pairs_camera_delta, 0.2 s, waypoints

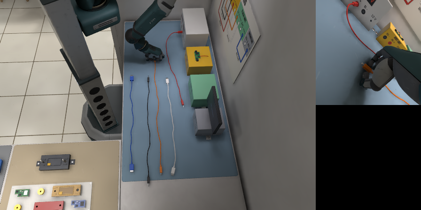R -19 -259 1358, -1 51 86, 100 -2 2, 13, tips 17 27 107, 17 66 107, 6 44 74. Base. Camera 1076, 1 -47 -88

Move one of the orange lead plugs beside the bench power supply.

position x=+0 y=+0 z=+0 rotation rx=+0.0 ry=-0.1 rz=+0.0 grip=-6 thumb thumb_x=+0 thumb_y=+5 thumb_z=+0 index index_x=+0 index_y=-4 index_z=+1 middle middle_x=+0 middle_y=+0 middle_z=+0
